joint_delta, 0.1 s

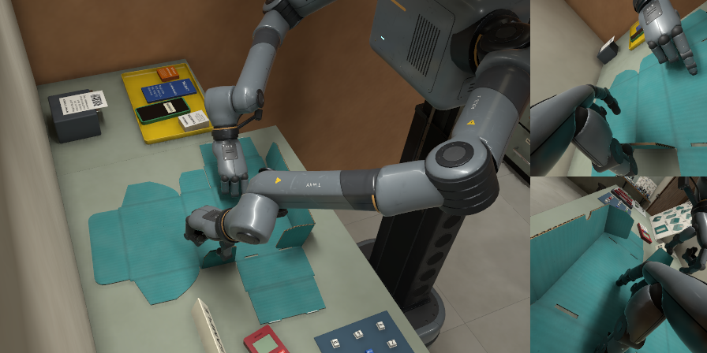R joints 25 46 -52 105 67 -50 -33, 473 -71 16, 1 2 -100, 20 98 2, 67, tips 17 -12 121, 28 99 125, 6 43 75, -13 40 67. L joints 67 54 -90 90 103 -20 -35, 609 97 74, 13 -8 -99, -36 92 -12, 33, tips 21 -13 111, 27 -82 114, 6 -44 75, -13 -40 67. Torso joints 778. Base. Camera 837 774 979, -33 -63 -70, -91 42 5

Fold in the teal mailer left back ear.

R497493490484491503497485t502504501i499490502m500499500r500500501 L437461617433629387293499t501500501i500500500m500500501r500500500 T499 B500500500
